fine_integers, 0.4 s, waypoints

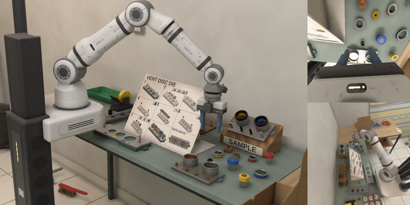R 370 -532 150, 0 1 -100, 23 -97 -1, 59. Base. Camera -839 -1476 740, 65 69 -30, 73 -68 2
37010,-53233,15041,-31138,-3694,32,5876,0,0,0

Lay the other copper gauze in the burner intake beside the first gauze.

51033,-53707,20321,-30435,-7477,32,5876,11,0,0
